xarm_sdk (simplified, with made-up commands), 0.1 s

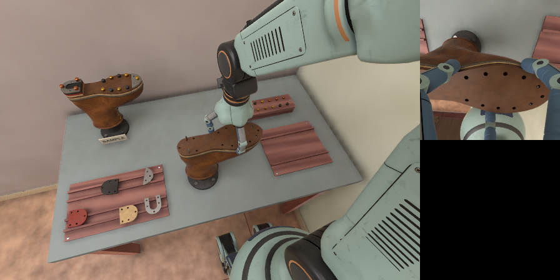R 330 59 249, 0 0 -100, -41 -91 0, 100, tips 0 -55 147, 50 28 147, -54 32 146. Base. Head -14 60. Camera 38 194 747, 49 -12 -86, -24 -97 0
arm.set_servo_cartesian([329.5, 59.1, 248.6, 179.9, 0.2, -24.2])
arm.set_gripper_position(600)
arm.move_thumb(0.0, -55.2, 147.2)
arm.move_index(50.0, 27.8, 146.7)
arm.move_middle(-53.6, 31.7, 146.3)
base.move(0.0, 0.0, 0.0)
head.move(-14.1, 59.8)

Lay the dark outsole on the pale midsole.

arm.set_servo_cartesian([329.8, 59.1, 245.5, 180.0, 0.2, -24.1])
arm.set_gripper_position(508)
arm.move_thumb(-1.0, -52.3, 147.1)
arm.move_index(28.6, 26.0, 145.5)
arm.move_middle(-27.9, 25.2, 145.3)
base.move(-0.1, 0.0, 0.0)
